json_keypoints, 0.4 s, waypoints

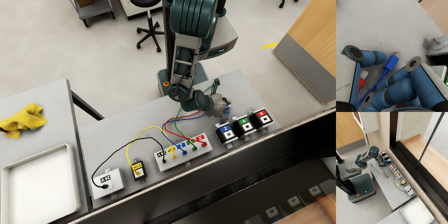R 464 1 27, -3 69 -72, 100 4 0, 31, tips 0 -26 157, -17 0 122, 0 24 157, 23 0 93. Base. Camera 691 -316 717, -38 7 -92, 27 96 -4
{"arm": {"points": [468.0, -82.8, 113.3, 438.8, -0.5, 27.1, 490.0, 1.7, 27.0], "thumb": [0.0, -26.1, 157.0], "index": [-17.1, 0.0, 121.6], "middle": [0.0, 24.2, 157.5], "ring": [22.6, 0.0, 93.4]}, "base": [0.0, 0.0, 0.000]}

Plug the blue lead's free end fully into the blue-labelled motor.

{"arm": {"points": [467.7, -77.7, 103.2, 438.6, 4.5, 16.9, 489.7, 6.6, 16.8], "thumb": [0.0, -26.3, 156.7], "index": [-24.2, 0.0, 106.7], "middle": [0.0, 24.1, 157.5], "ring": [23.5, 0.0, 98.1]}}
